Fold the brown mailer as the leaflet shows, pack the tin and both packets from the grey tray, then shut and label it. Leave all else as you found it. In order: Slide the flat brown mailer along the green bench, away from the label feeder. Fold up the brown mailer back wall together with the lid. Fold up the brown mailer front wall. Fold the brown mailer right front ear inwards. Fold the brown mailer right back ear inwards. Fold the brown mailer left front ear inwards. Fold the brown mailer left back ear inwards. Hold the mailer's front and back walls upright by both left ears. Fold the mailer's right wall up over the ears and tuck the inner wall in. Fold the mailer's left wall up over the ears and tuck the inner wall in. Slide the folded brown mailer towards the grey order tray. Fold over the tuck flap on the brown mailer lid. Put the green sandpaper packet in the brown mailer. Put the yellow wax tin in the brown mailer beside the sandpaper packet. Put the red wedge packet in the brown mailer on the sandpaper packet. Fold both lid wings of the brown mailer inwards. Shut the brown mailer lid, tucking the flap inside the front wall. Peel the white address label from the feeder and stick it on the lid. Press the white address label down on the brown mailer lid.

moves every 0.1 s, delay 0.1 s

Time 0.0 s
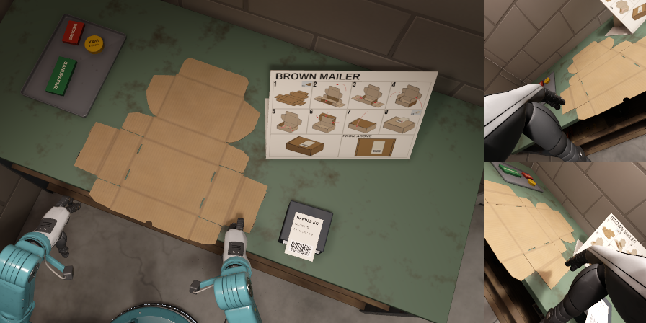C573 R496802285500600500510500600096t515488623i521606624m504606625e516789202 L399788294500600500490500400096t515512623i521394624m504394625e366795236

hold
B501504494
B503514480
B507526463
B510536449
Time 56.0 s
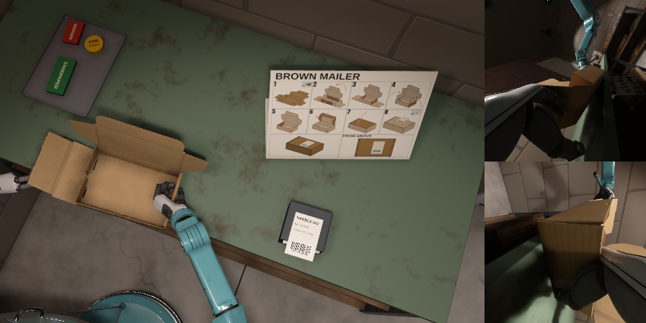C573 R454834330516570569404494528008t513535623i521556624m504560624e499792227 L364820335563565543424563517061t515491624i521416625m505416625e313806252

L532481508503500509500m499499500
L535484508502499508500
L537488508502499507500
L538495509502499505500
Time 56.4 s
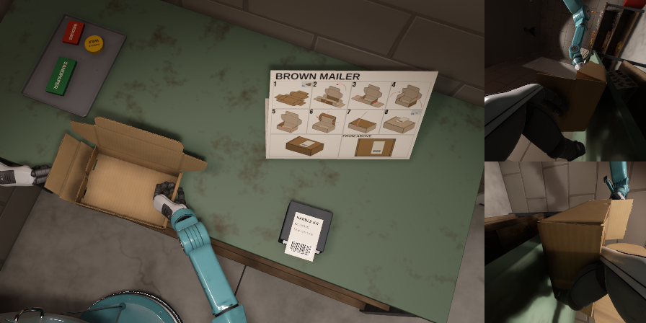C573 R454834330516570569404494528008t513535623i521556624m504560624e499792227 L376811338554570547416551521061t515491624i521416625m504416625e314805258

L537502510503499503500
L534508509503499503500
L532513507502499503500t500498500i500499500m500503500
R500515499 L531523503501500505500
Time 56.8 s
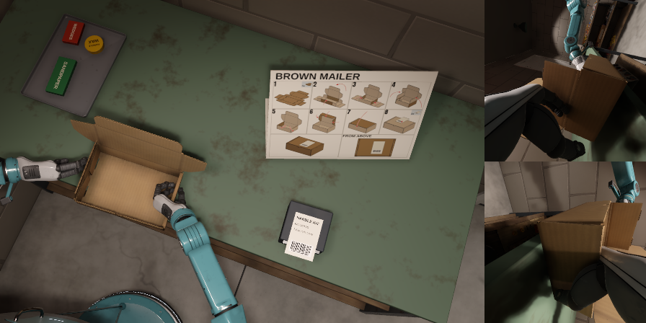C573 R454834329517570569404495529009t512533623i521555624m504560624e499792227 L389810342549571551413545521057t515491624i520424625m504415625e321806263

L529531499501501508500t500497500i502489502m500502500
L523536498500502514500t500497500i501482503m500501500
L515536500499502519500i502483504m500503500
Rt504515497 L505528503498501520500t500498500i502499500m500501500
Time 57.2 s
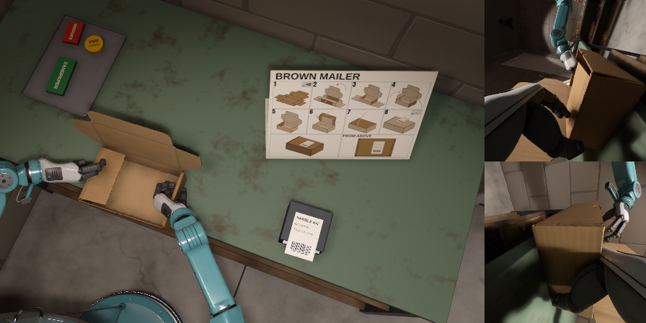C573 R454834330519571568405496531014t512528624i521553623m504559624e498793227 L399820343542574553409535523052t515488624i519424625m504419625e326807265

L500529502496501519500t501490499i504515499m500503499
L499532502496501519500t502478497i505526498m501506499
R502503503499500500500 L501503504500500499500t502473494i505528497m501509498
L500503504499499498500t501486497i505524498m501505499
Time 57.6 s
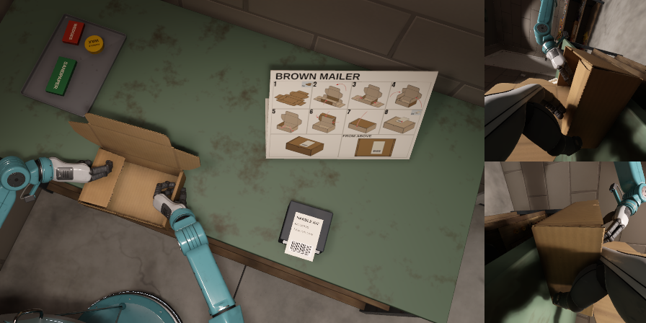C573 R454834330519570568405496531013t512528624i521553623m504559624e497792227 L401820343529580552405519524045t516479624i514415624m503422624e328804271

R500502503 Lt499504501i504510500m501498501
L500506500500500505500t498513501i503498500m500492501
Lt498513501i503496501m500493502
Lt498511501i503495501
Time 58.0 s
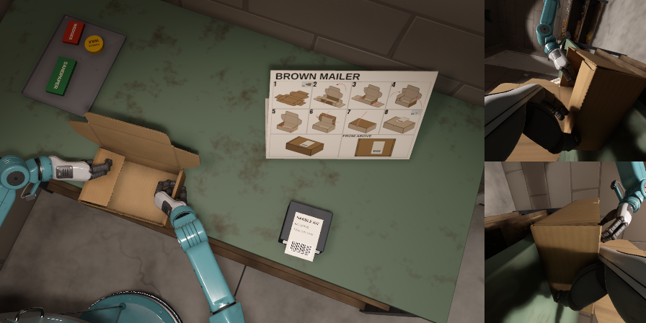C573 R455834331521572566405498532010t512532624i521553623m504559624e497793228 L401819344533579552406523524041t516478624i518423625m504423625e327805271

Lt499505500i504496501
L499507500499500501500t500497500i503502500m500503500
R498507498 L499506499498501496500t501491499i502504500m500502499
R498510497 L498506497498501491500t500499500i502502500m500500499
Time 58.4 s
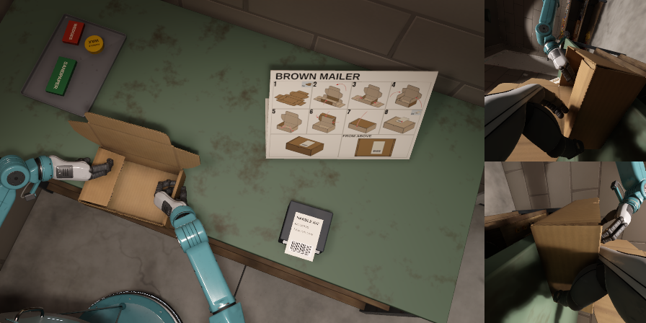C573 R455834331521571567405498532010t513531624i521553623m504559624e497792228 L401819345532579553406523523054t515488624i519418625m504420626e327805271

R499512497 L498504497498501488500m500499500
R499514496t504511497 L497502498497500487500t500505500i502498500m500497500
R500514496 L497501499497500487500t500504500i501497500m500497500
L498501499498500488500i501497500
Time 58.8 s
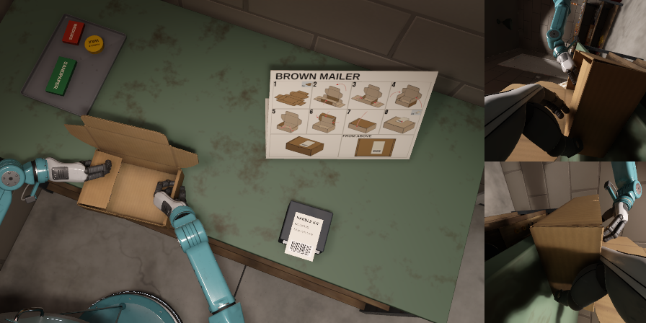C573 R455834331520572567405497532009t512533624i521553623m504559624e497792228 L401820343545574550411539523051t515486624i521420625m504420625e327806267

L499501500499500492500
Li500498500
hold
hold
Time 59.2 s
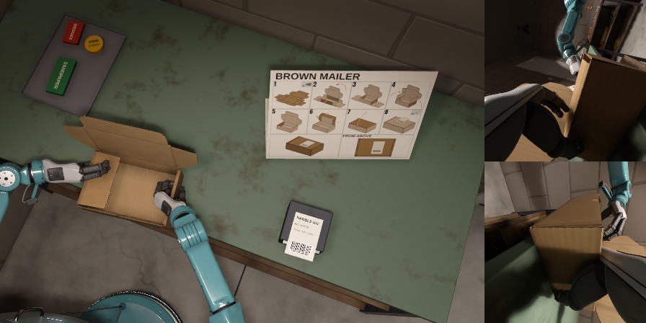C573 R454834331520572566405497532008t512533624i521554623m504559624e497792228 L401819343554569548416550523056t515488624i522417625m504417625e327807264

hold
L502501497502498506500i500501500
L502501494503495511500
R501513497 L502502495503496512500i500502501
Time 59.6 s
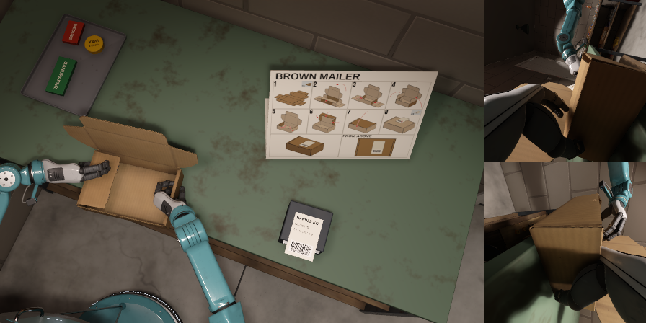C573 R454834331520573566405497532008t512533624i521554623m504559624e497792228 L401820342552570550415547522057t515489624i521416625m504417625e327808264

L502503498502498511500i500501500
L503509500500500511500i500502500m500501500e504499503
L503512500499501509500i500502500
L502510500499501506500
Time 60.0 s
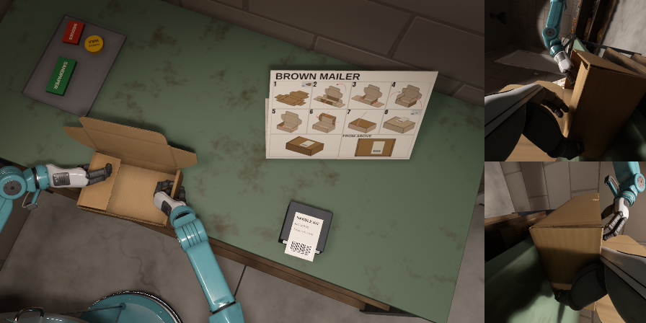C573 R454834331520573566405497532008t512534623i521554623m504559624e497792228 L401821341537576554407532520057t515489624i521417625m504417625e326807264

Li501502500
hold
hold
hold
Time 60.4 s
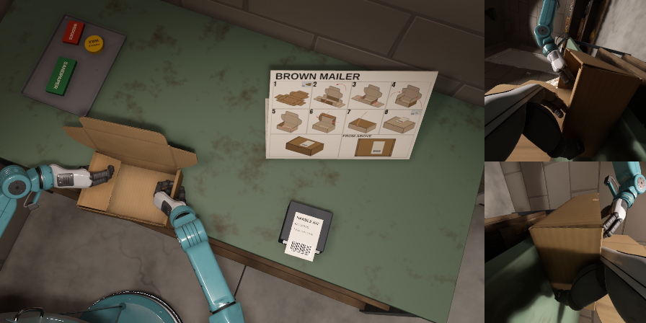C573 R454834331520573566405497532008t512534623i521554623m504559624e497792228 L401824341534578553406527520056t515489624i521419625m504418625e327807264

L500507502499501506500t500499500i500501500
L500512502499501511500t500493500i500505500m500502500
L500513502498501513500
L500512502498500513500t500493500i500504500m500503500
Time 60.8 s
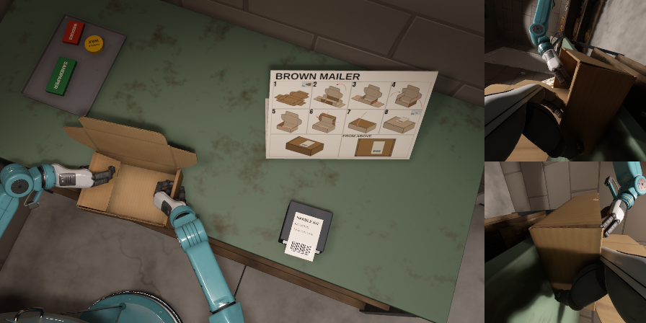C573 R454834331520573566405497532008t512534623i521554623m504559624e497792228 L401826341528581552404520521053t515487624i521420625m504419625e327806266

L499511503498500512500t500494500i500504500m500504500
L499511503498500511500i500505500
L500511504497501511500t500495499i500505500m500504500
L500510504497500510500t500496499i500505500m500504500
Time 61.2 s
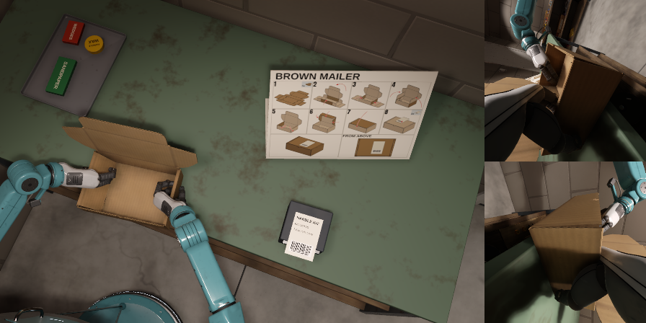C573 R454834331520573566405497532008t512534623i521554623m504559624e497792228 L400830341514586549402504521041t515480624i521424625m504423625e329805271

L499507504498500506500t500496499i500505499m500504500
L498504503t500495499i500505499
L497502502499500497500t500494499i500506499m500503499
L496501502498500494500t500494499i500506499m500503499
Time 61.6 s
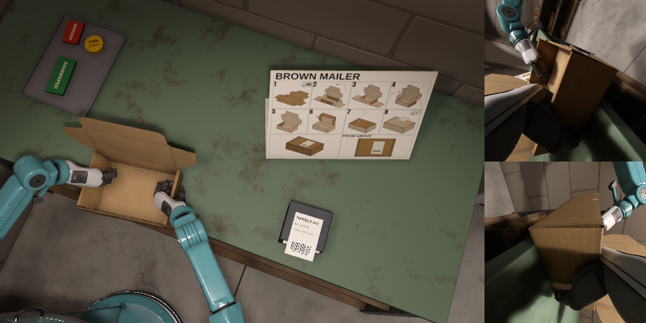C573 R454834331520573566405497532008t512534623i521554623m504559624e497792228 L399833342506588547402496521033t515476623i521429625m504427625e331804274

L496500502498500493500t501494499i500507499m500503499
L496499503499500492500t501494499i500507499m500503500
L496499502499500492500t501494499i500509498m500503500
Rt504508498 L496500502498500493500t501493499i500510498m500503500
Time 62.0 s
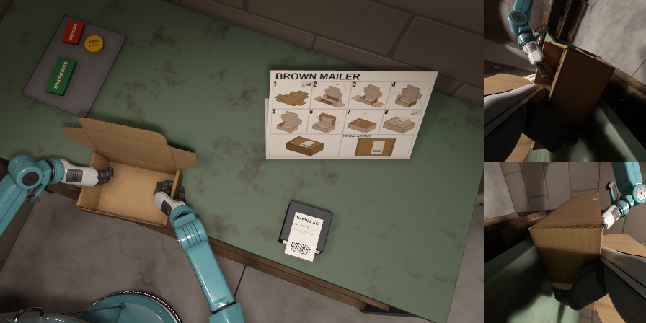C573 R454834330520573566405497532008t512534623i521554623m504559624e497792228 L398833342515588545403506522026t515471623i521430625m504430624e328804272

L497500502498500494500t501493498i499512497m500504499
L498499503499499494500t501492498i499513497m500505499
L498500503t501491498i499514497m500506499
L498500502500500498500t501490498i499514497
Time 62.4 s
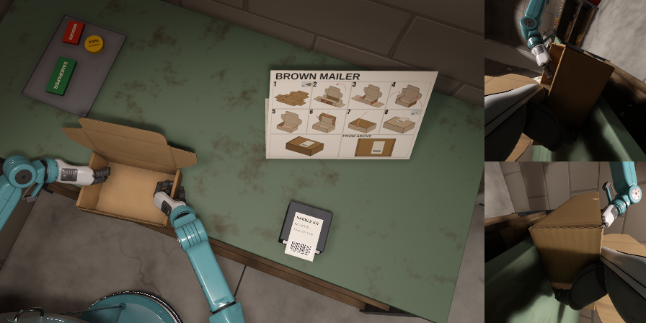C573 R454834330519573566405496532007t512535623i521554623m504559624e497792228 L397833343523587543403515521022t515468622i521431625m504432624e327804271

Lt501489497i499515496m500506498
Lt501488497m500507498
Lt502488496i499516495m500507497
Lt502487496i499517495
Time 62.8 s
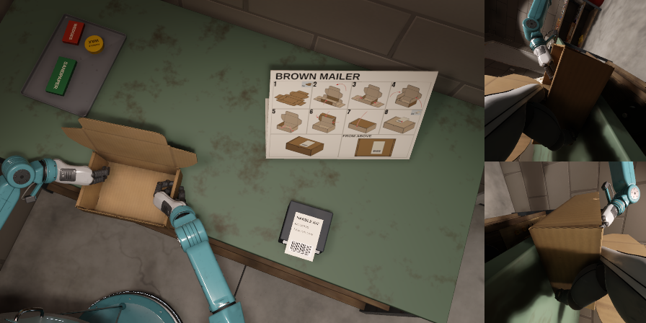C573 R454834331519573566405497532007t512535623i521554623m504559624e497792228 L397832342525587542404517521021t515468623i521431625m504432625e327804271

Lt502486495m500508497
Lt502484495i499519494m500509497
Lt502483494
L500500502t502482494i500517494m501508498
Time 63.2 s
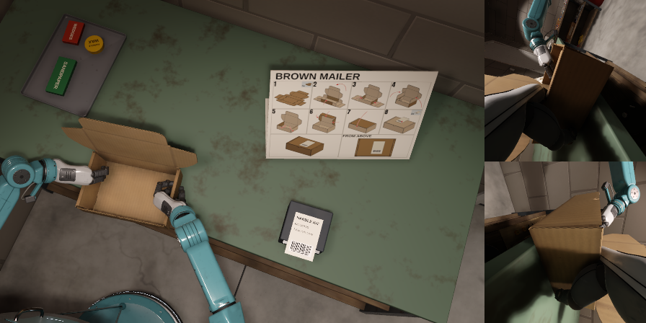C573 R454834330519573566405496532007t512535623i521554623m504559624e497792228 L397833343525587543404517521017t515466622i521435625m504435624e327804271

Lt503481494i500516495m501507498
Lt503481493i500516495m500507498
Lt503480492i499515494m500507497
Lt503478491i499515494m500507498
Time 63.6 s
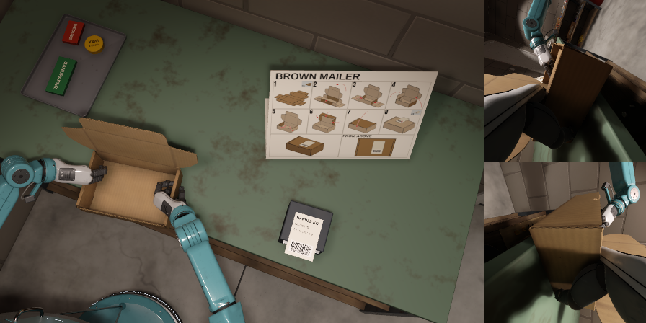C573 R454834330519573566405496532008t512535623i521554623m504559624e497792228 L396832343524587543404517521008t516463622i521441624m505440623e327804271

Lt503478491m500506498
Lt502483493i499510496m500505498
Lt501494498i499504499m500501499
Lt500501500i500499500m500499500
Lt500501500i500499500m500498500
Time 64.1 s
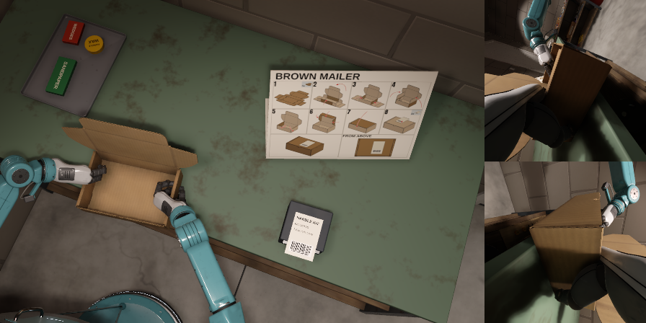C573 R454834330519573566405496532008t512535623i521554623m504559624e497792228 L396832343524587543404517521005t516462622i521443624m504441623e327804271

Lt500502500i500498500m500498500
Li500498500m500497500
Lt500502499i500497500m500497500
Lt500502499i500497500
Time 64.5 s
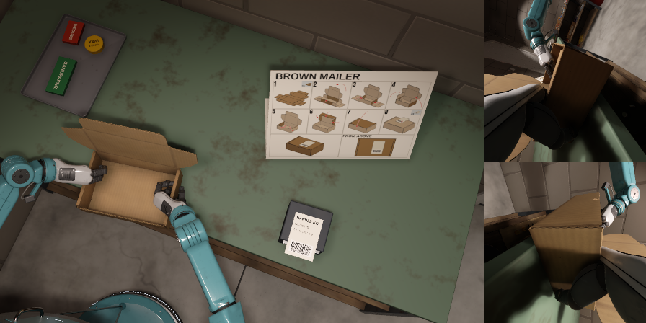C573 R454834330519573566405497532008t512535623i521554623m504559624e497792228 L397832343525587543404517521011t516466623i521441624m504439623e327804271

hold
hold
hold
Lt500499500
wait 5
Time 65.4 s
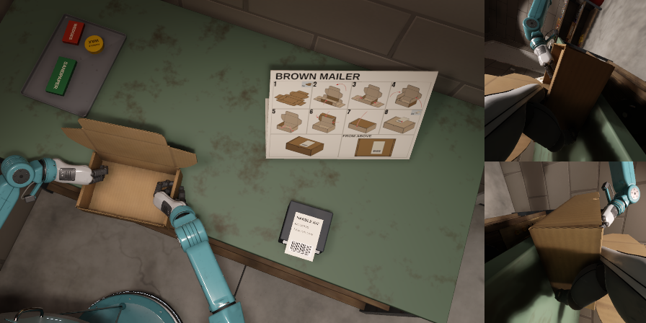C573 R454834330520573566405497532008t512535623i521554623m504559624e497792228 L397832343525587543404517521015t516468622i521438624m504437623e327804271

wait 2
L501501501500500502500
L503501500501500504500
L506502500502500509500
L508503499503500514500
L509502499503500515500t500498500
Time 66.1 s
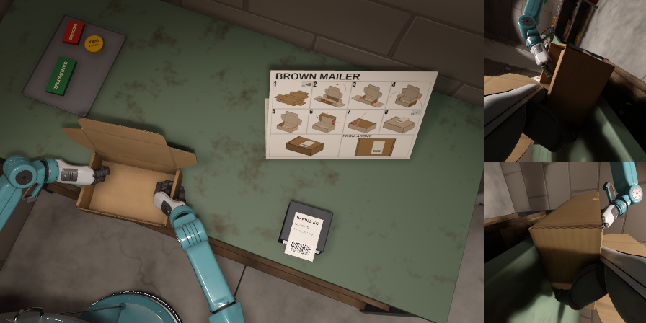C573 R454834330520573566405497532008t512535623i521554623m504559624e497792228 L397833343519588544403510521016t516469622i521438624m504437623e328804272

L507502499502500512500
L504501500501500505500t500495500
L502500501500500499500t500502501i500497501m500499502
L499500501498500494500t500497500m500497502e499503495
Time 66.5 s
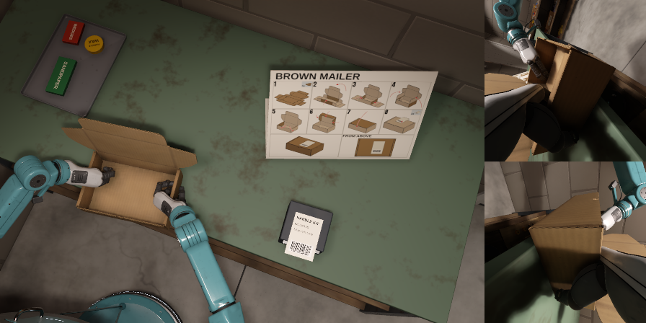C573 R454834330520573566405497532008t512534623i521554623m504559624e497792228 L399833342504588547402494521020t515472623i521438624m504437623e330803275

L497500502498500492500t501488497i499504499m500501500
L496500502498500491500t502476492i499513496m500506498
L496500502498500492500t503473490i499516495m500508497
L498500501498500493500t504471487i499515494m500508497
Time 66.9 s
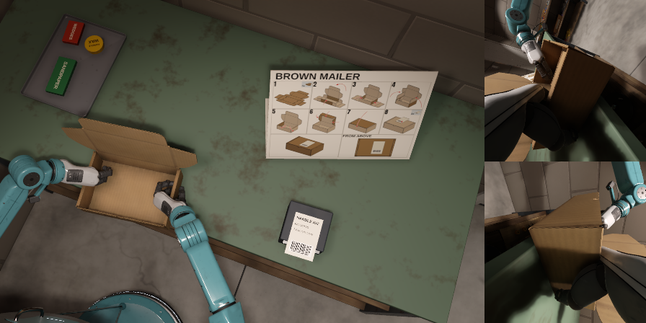C573 R454834330520573566405497532008t512534623i521554623m504559624e497792228 L398833343513588545402504521013t515467623i521441623m504437624e329804273

L500500500498501493500t504472486i499514493m501506497
L501500500499501494500
L501500500499500495500t505470485i500519491m501508497
L501500500499500496500i501520491
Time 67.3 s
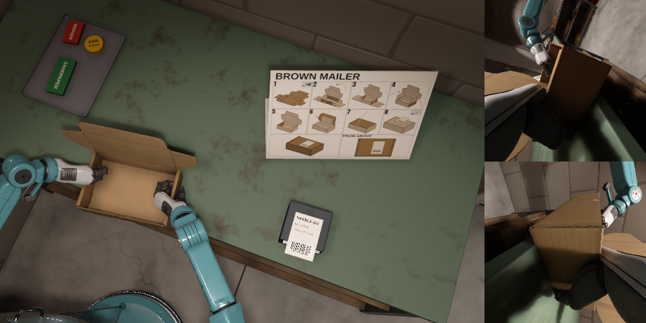C573 R454834330519573566405496532008t512534623i521554623m504559624e497792228 L396833343522588543403513521004t514462621i519444622m505442622e327804271

Lm500509497
hold
hold
hold
L502501499511499501500t505476489i501515493m500507497
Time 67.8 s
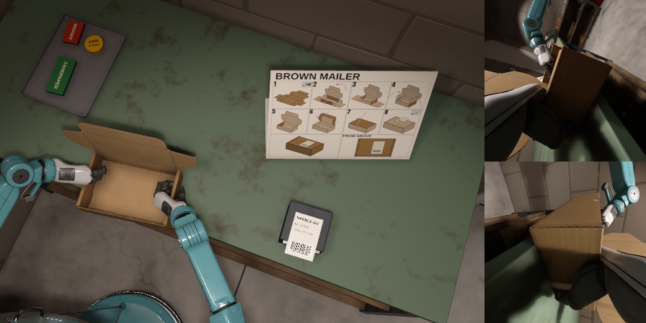C573 R454834330519573566405496532008t512534623i521554623m504559624e497792228 L396833343525587543404517521004t514462622i519444623m505442623e327805271

L502503498522498503500t504483494i501511496m500504499
L502503497524498503500t503487496i500508497m500503499
L502504498520498503500t502489497i499506498m500502499
L501505499513499502500t500490497i499505498m500501499
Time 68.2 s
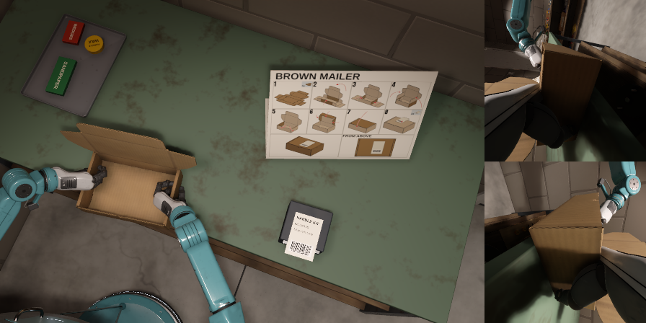C573 R454834330519573566405497532008t512534623i521554623m504559624e497792228 L396833343521576562403509522005t517463623i521444623m505443624e325807263

L501510499507500501500t497492497m500500499
L501515500i500504499
L500519500t498493497i500502499m500499500
L500519499t498493498
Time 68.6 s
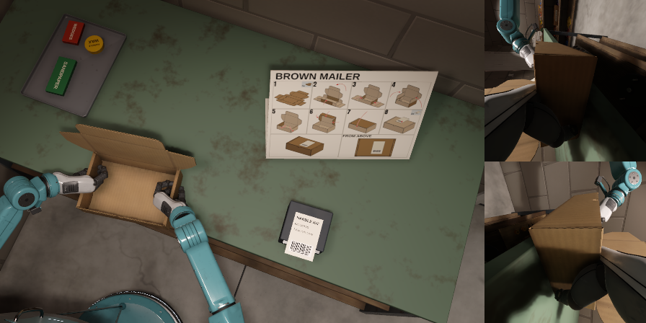C573 R454834330520572566405497532008t512534623i521554623m504559624e497792228 L397832343519571568402506521006t518464623i520444623m505442623e325808261

hold
Li500502500m500500501
hold
hold
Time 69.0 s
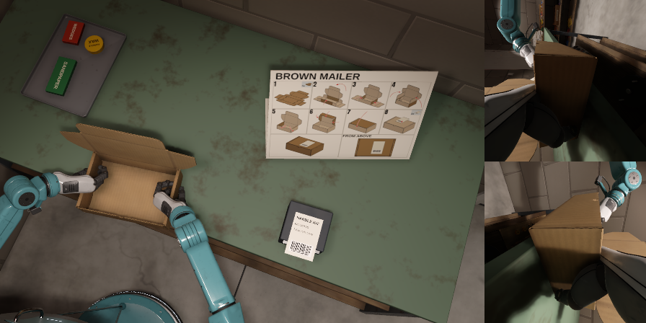C573 R454834330520573566405497532008t512534623i521554623m504559624e497792229 L397833343518572567402506520007t517464623i521444624m505441624e325808261

Lt499494498
hold
R501511498 L500514500
R501507498 L500508499507500500500e501503488
R502504498 L501504499507500500500t499493498i500503499m500501500
R502503497 L501502499
R504503497503500500500t504509498i500497500m500499500 L504502500
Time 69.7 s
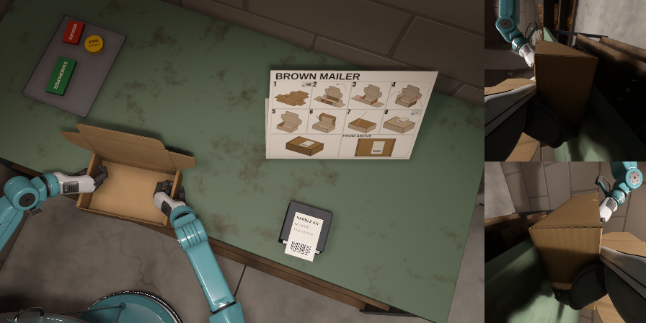C573 R454834330520572566405497532008t512535623i521555624m504559624e497792228 L397832343517571568402505519007t517464623i521443624m505441624e325808260

R508504495502502500500t504508498 L510503501504503500500
R515504493502503500500 L518503502503505500500
R521505490501505501500t503508498i499496499 L524503503503506500500
R526505488501507501500 L530503504503507500500
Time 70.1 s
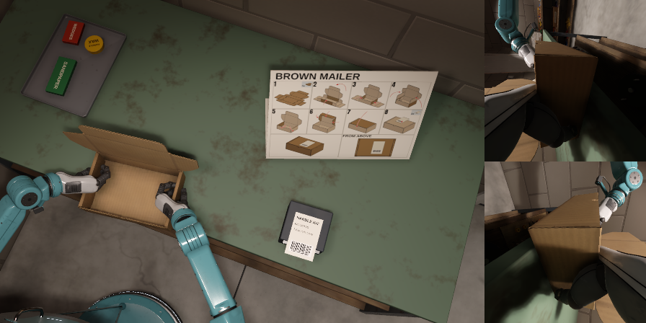C573 R457833329522571567406497534007t513535624i521555624m504559624e498793225 L400832343520570568403505523007t517464623i521444624m505442624e327808262

R531505487501508500500 L536504505503509499500t499492498
R527505489501506500500 L531504504502508499500
R516505494501503500500 L517504502502504500500m500501500
hold
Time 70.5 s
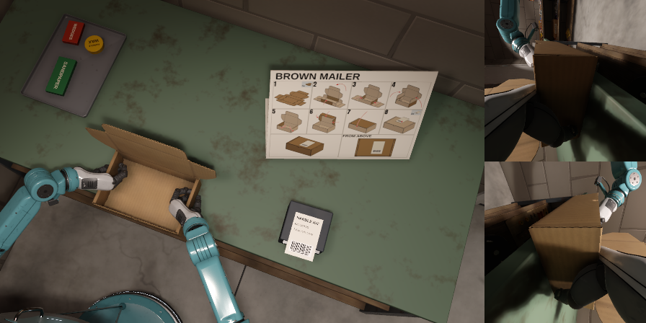C573 R468834324529571564410496544007t513535624i521554625m504559624e501793218 L412832345528570566406506533007t518464623i521444624m505442624e333806269

hold
hold
Lt498493498 B502502499
Rt502509497 B509507497
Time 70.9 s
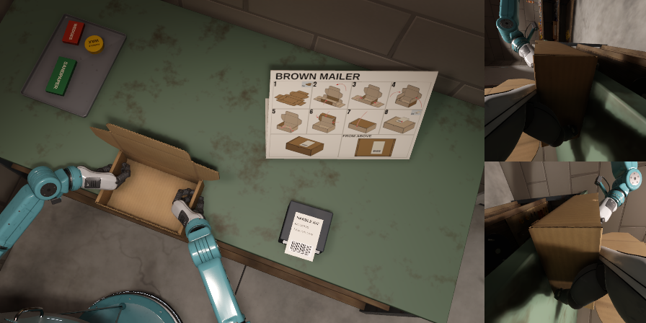C573 R469834324529571563411496545007t513535624i521554625m504559624e502793218 L413832345528570566406505534006t518464624i521444624m505442625e334806270

B518515493
Rt501509497 Lt498492497i500504499m500502499 B528524489
B536531486
B542535485
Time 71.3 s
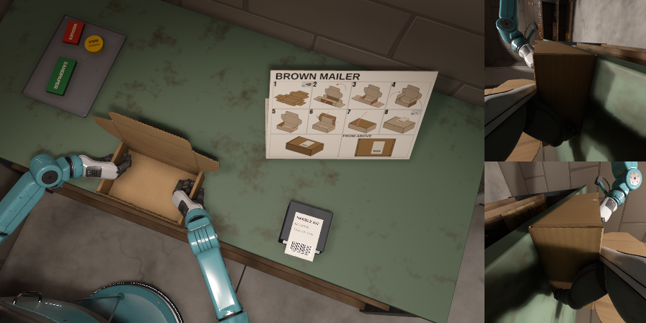C573 R468834333531571563412496547007t513534624i521554624m504559624e499793224 L413832355529570565407505537006t518464623i521443624m505442625e332806279

B545538483
B548540482
Rt500509497 L500504502 B548540481
B546539482
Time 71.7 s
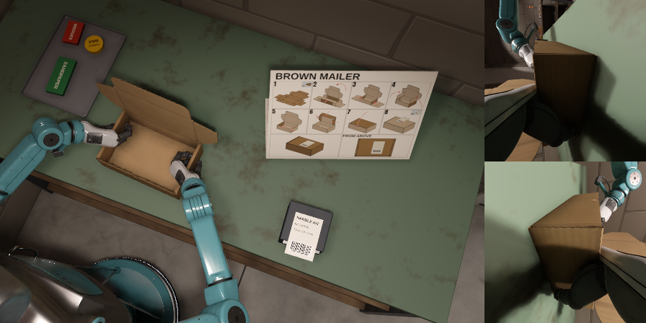C573 R466834354534572561415496552007t513534624i521554624m504559624e492793243 L413832379533570564409505541006t518464623i521443624m505442624e328806306

B542536483
B537531486
B529524489
Rt500509498 B521517492
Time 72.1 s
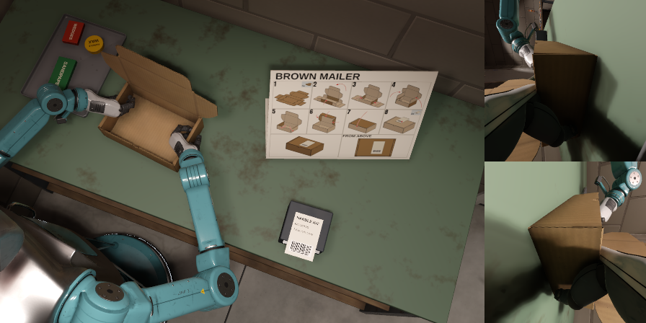C573 R465834372537572559417496556007t513534624i521554624m504559624e485793261 L413832400536570562411505546006t518464623i521444624m505442624e325806333

B511509495
hold
hold
hold
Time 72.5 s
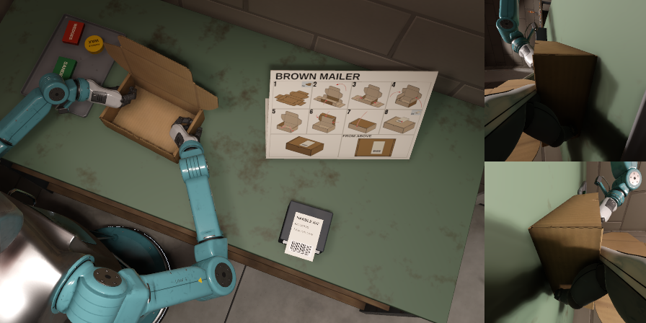C573 R466834376538572559418496557007t513535624i521554625m504559624e484793267 L414832405537570562412505547006t517464623i521444624m505442624e325806341

Ri500496498
Lt497492498
hold
Rt500508497
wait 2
R500503500500500500500 L500500501500500500500t499495499i500502500m500501500
R500504500 Lt500499500i500501500m500501500
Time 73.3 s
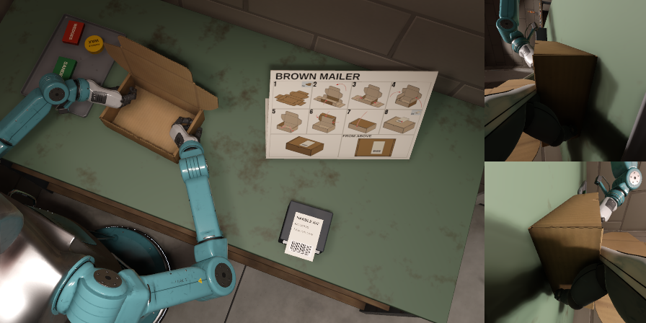C573 R466834376538572558418496557007t512535624i521554624m504559624e483793267 L414832405537570561412505547006t517464624i521444624m505442624e325806341

R501505500t500508498 L501501501t500501500i500499500m500499500
Lt500502500i500498500m500498500
R501505499 Lt500502500i500497500m500497500
Lt500502500i500497500m500497500
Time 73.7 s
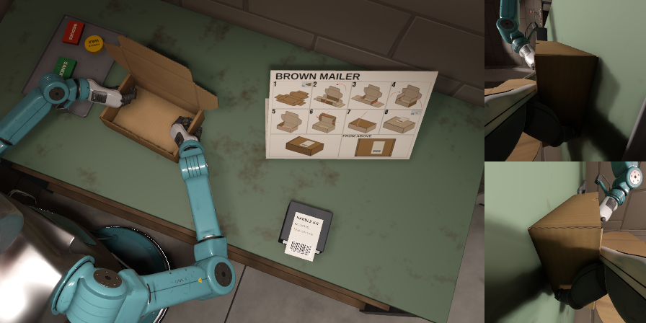C573 R466834377538572558418496558007t512535624i521554624m504559624e483793267 L414832405537570561412505547010t517466624i521442625m505441625e325806341

L500501500t499508500i500492500m500492500
Li500492500
Lt498506500
L500500500m500497501
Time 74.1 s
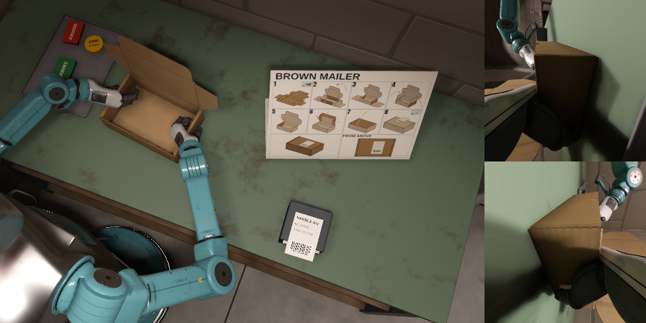C573 R466834377538572558418496558007t512535624i521554624m504559624e483793267 L414832405537570561412505547024t516473624i521434625m505434625e325806341

L498492497i500498500
L496481493
L493467486
Rt500507498 L491458481
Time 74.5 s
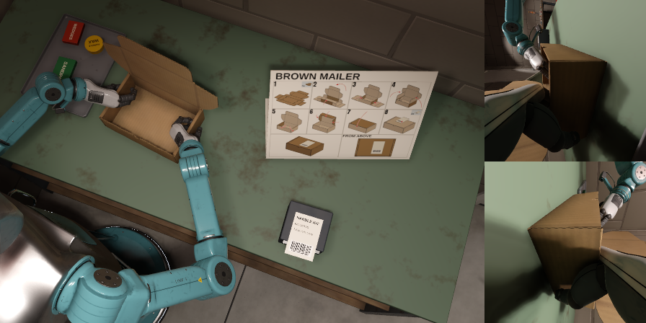C573 R466834377538572558418496558007t512535624i521554624m504559624e483793267 L413826403537570561412505547028t515474624i522432625m504432626e323806341

L489455481e494499500
L488457486498499499500t500503500i500497501m500497500e497498504
L488463495491497496500t500504500e500496508
L487469504483495494500t500503500e502495512
